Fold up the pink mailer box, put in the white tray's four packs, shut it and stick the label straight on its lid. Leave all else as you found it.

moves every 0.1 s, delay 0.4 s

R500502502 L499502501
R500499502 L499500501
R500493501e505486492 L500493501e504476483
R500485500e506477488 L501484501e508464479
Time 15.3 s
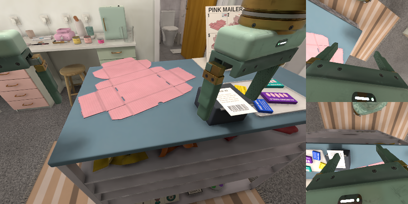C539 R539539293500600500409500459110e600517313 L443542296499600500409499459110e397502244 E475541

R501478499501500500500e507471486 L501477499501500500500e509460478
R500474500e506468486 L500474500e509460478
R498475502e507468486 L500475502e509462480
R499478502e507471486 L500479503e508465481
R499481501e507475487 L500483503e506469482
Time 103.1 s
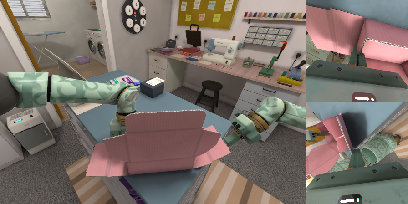C534 R567596325429568483569572505000e635548271 L486607320503594466600500507002e434531303 E500535

R464492507505503478500
R465498506505502475539
R472505504501500473500
R480512503495499471540
R486522501487498475526
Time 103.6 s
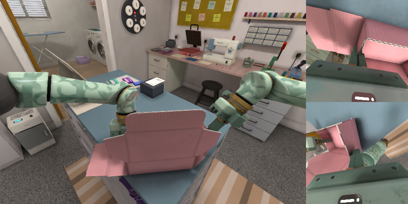C534 R549585327455589493589545506000e627535280 L486607320502594466600500508002e434531303 E500535

R490530498480498481500
R493533495477499489500
R495532494477499495500
R497531493478500498500
R500530493480500498486
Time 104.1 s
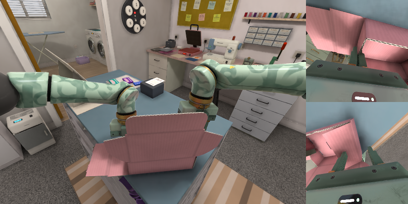C534 R538592327499598478600503507063e600526297 L486607320502594466600501507002e434530303 E500535

R502526495485500499500
R505520499490500500482
R507513501
R508507503498500500488
R507504503
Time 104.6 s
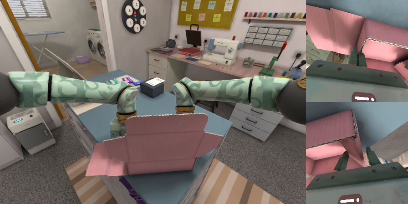C534 R537605323504584446600500507049e584537303 L486606320502594466600501507002e434530303 E500535

R506502503499500500490
R505501503
R505501503499501500485
hold
R502502503499500500500
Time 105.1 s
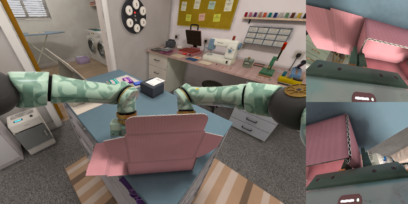C534 R539607322504582443600500508015e584539303 L486606320502594466600500507002e434530303 E500535

hold
hold
hold
R501503503499500501510 L499507502500500501528
L499503503
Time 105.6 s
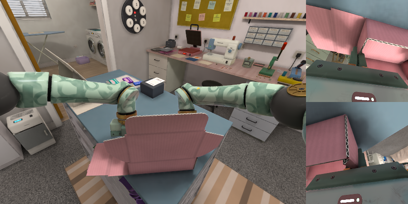C534 R540607322504582443600500507008e585539303 L486606320503594466600500507002e434530303 E500535

R500505503 L500492506
R500507502 L500479510
R500511501499500500504 L499473513
R500515501 L495471514502500499487
R501517501499500500497 L482479508508499497500
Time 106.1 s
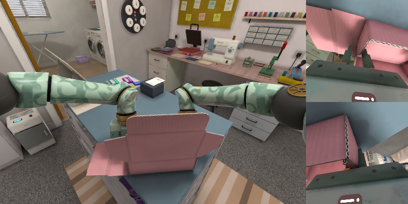C534 R540607322504582443600500507008e585539303 L486605320502594466600501507030e434529302 E500535

R501518501 L467489499515499494490
L461496494518499493500
L462498494518498493495
R502511499 L471500496514498494500
R502506499495499499500 L481501497510499496500
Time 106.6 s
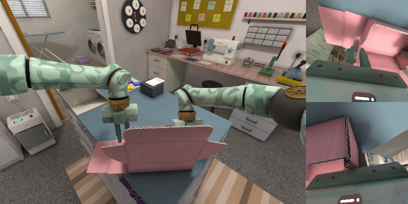C534 R540609324503584445600501507010e585541304 L477593324507597478600495508004e422521298 E500535

R502505499 L491502500
hold
hold
hold
hold
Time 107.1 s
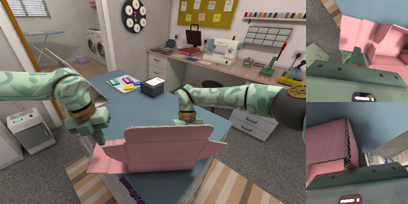C534 R540609323503584446600501507010e586540303 L464591320517599501598483507000e400521283 E500535

L501502503500500500500
L500501502
L500501502
hold
hold
R502508499
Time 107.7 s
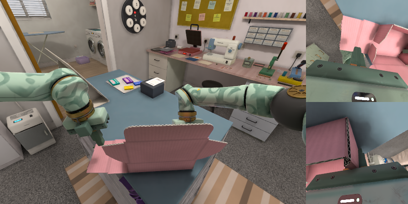C534 R540609323503584445600500507009e585540303 L463591320517599501598483507000e400521283 E500535

R502511499
R502515499
R502519499
R502519499
R502517499
R502511498
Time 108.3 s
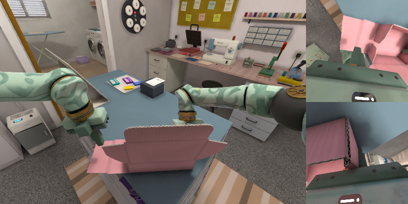C534 R540609323503584446600500507010e585540303 L463591320517599501598483507000e400521284 E500535

R502505498
R502503498
hold
hold
hold
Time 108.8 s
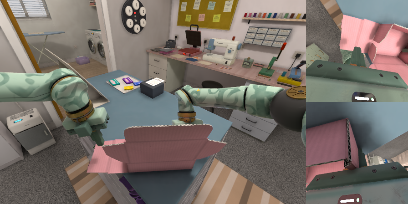C534 R540610324503585447600500507010e586540303 L463591320517599501598483507000e400521284 E500535

R502509499
R502512499
R502515499
R502517500
R502517500
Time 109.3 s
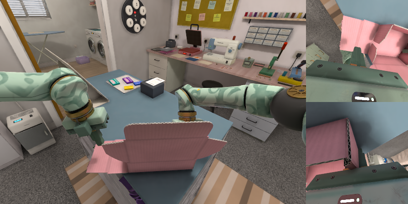C534 R540609323503584445600501507010e585540303 L463591320517599501598483507000e400521283 E500535

hold
hold
R503504500494502499516 L489508506500501495500
R503493501495503499514 L476515507500501490500
R501489505501502499500 L462521506501502484500
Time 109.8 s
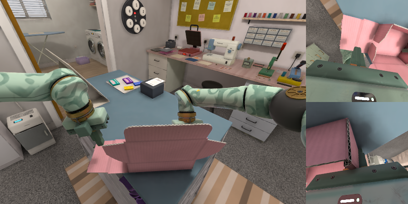C534 R540610324503585447600501507010e585541304 L463591320517599501598483507000e400521284 E500535

R500491509509501500497 L458526504502502479500
R500493512513501501500 L468539502502501473500
R500496513512500502500 L482550502502500469500
R500499510507500501500 L494550503502500470500
R500501504502500500486 L503541503502499474500
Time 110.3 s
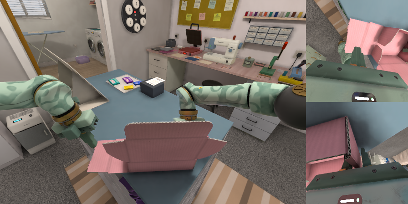C534 R540606324503586449600499504022e589537302 L452597321535594501594465504000e385532270 E500535

L515527502502499481500
L522513502501499489500
L517505502500500495500e499504497
R501503502500500500497 L508503502500500498500
hold
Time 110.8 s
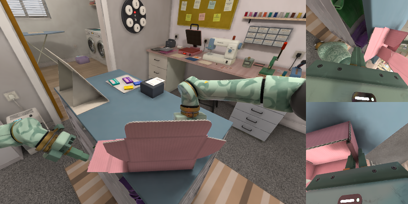C534 R540604327502593462600500504009e592534301 L446619321577564502564423503000e381551264 E500535

hold
hold
hold
L502501500
L503501499
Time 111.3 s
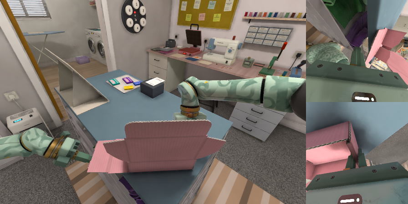C534 R540604328502593462600500504009e592535301 L452621322582558503558418502000e383552266 E500535

hold
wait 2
L502489501
L502475501500500501500
L505466502500500503500
L509464502499500505500
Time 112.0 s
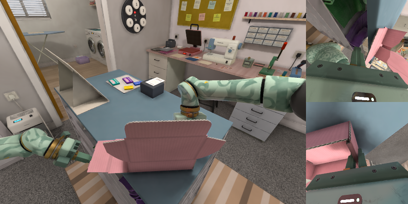C534 R540604328502593462600500504009e592535301 L452621321582558503558418502000e382552266 E500535

L514463502499500507500
L518465503499500509500
L523467503499501510500
L527470503499501511500e502478502
L531475503498500513500
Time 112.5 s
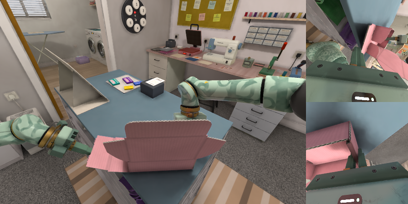C534 R540604328502593462600500504009e592535301 L454603321577564503564423503000e380544263 E500535

L534478503498500515500
L536485504499501518500
L537490504498501520512
L536496504497500523500
L533502504496501526534
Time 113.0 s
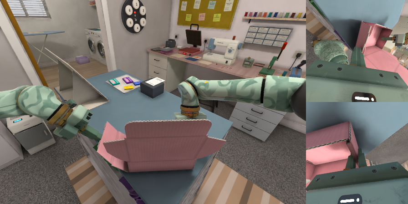C534 R540604327502593462600500504009e592534301 L468587322560580502580440504000e388530274 E500535

L526510503491502527500
L518516502487503524521
L512525499482503518500
L509530497479502511500
L506532496478501505500
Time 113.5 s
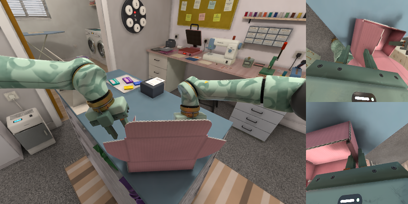C534 R540604327502593462600500504009e592535301 L485585322520598495598480505046e418514293 E500535

L504530496479501501497
L503527496481500499500
L501525496482500499488
L498523497487500500500
L496520500492500500488
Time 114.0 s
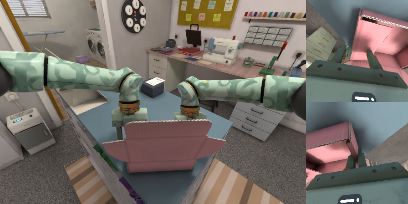C534 R540604327502593462600500504009e592534301 L489598320501592461600501504060e440524302 E500535

L494513501496500500500
L493507502498500500488
L493503503
L493502503500501501490
hold
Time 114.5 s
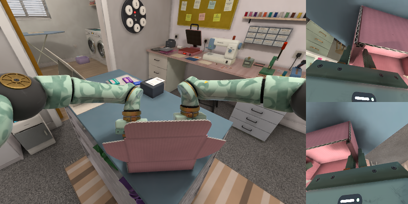C534 R540604327502593462600500504009e592534301 L489607317502582443600501504036e444534305 E500535

L497502503500500501492
L498502503500500501492
L500502503499500501495
L500502503500500500495
hold
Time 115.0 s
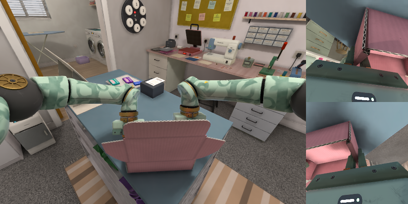C534 R540604327501593462600501504009e592535301 L486607317502582443600500504009e442534304 E500535

hold
L500502504
L501503504
L501506504
L501509504
L500512503
L500515503
L500519503
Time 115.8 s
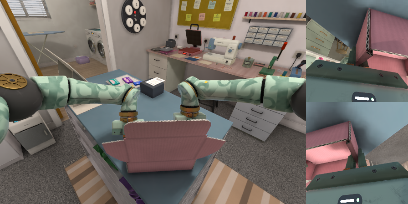C534 R540604327501593462600500504009e592535301 L486607317502582443600501504008e443534305 E500535

L500522503
L500524503
L500526503
L500526503500500500509
L500525503
